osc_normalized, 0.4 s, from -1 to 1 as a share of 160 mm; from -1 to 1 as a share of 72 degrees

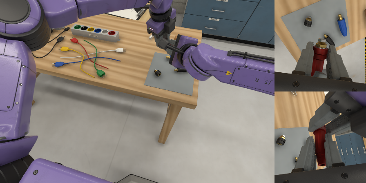R 603 30 217, 78 45 -43, 52 -8 85, 21. L 632 63 209, 26 -14 -96, 83 -48 30, 28. Camera 120 20 576, 56 16 -81, 28 -96 0

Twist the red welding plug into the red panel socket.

[0.002, 0.002, 0.006, 0.018, 0.023, -0.011, 0.99, 0.000, 0.000, 0.000, 0.000, 0.000, 0.000, 1.00]
